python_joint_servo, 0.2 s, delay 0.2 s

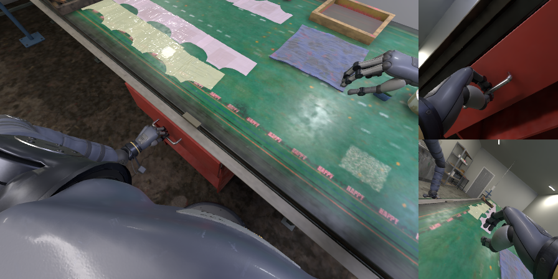R joints 66 54 -60 78 141 -68 -75, 566 -197 1011, 6 57 -82, 8 82 57, 21, tips 15 29 124, 23 65 125, 6 65 125, -10 40 66, -21 39 60. L joints 16 66 -88 83 76 58 -12, 396 360 651, 64 -24 -73, -69 25 -68, 0, tips 15 -40 122, 22 -52 124, 6 -51 123, -10 -43 56, -22 -42 51. Torso joints 655. Base. Head 22 62. Camera 110 25 1347, 43 18 -88, 38 -93 0
right.servo_j([1.146, 0.939, -1.039, 1.366, 2.469, -1.195, -1.304])
right.gripper.move(0.021)
right.move_thumb(0.015, 0.029, 0.124)
right.move_index(0.023, 0.065, 0.125)
right.move_middle(0.006, 0.065, 0.125)
right.move_ring(-0.010, 0.040, 0.066)
right.move_little(-0.021, 0.039, 0.060)
left.servo_j([0.279, 1.156, -1.540, 1.457, 1.330, 1.015, -0.211])
left.gripper.move(0.000)
left.move_thumb(0.015, -0.040, 0.122)
left.move_index(0.022, -0.052, 0.124)
left.move_middle(0.006, -0.051, 0.123)
left.move_ring(-0.010, -0.043, 0.056)
left.move_little(-0.022, -0.042, 0.051)
torso.move(0.655)
base.move(0.000, 0.000, 0.000)
head.move(0.386, 1.083)

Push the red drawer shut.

right.servo_j([1.145, 0.942, -1.038, 1.367, 2.470, -1.195, -1.306])
right.move_thumb(0.015, 0.028, 0.124)
right.move_little(-0.021, 0.039, 0.059)
left.servo_j([0.295, 1.157, -1.529, 1.465, 1.336, 1.000, -0.216])
left.move_thumb(0.019, -0.068, 0.107)
left.move_index(0.021, -0.041, 0.120)
left.move_middle(0.006, -0.045, 0.120)
